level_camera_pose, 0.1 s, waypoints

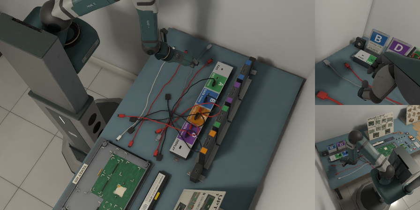R 37 1353 881, 20 92 32, 89 -4 -45, 11, tips 17 28 107, 18 66 108, 6 44 75. Base. Camera 1431, -7 89 45, 100 7 0
R509838470520592532589496455011t500500500i500500500m500500500 B500500500

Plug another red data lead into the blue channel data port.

R505848487526584547588499452012m500501500
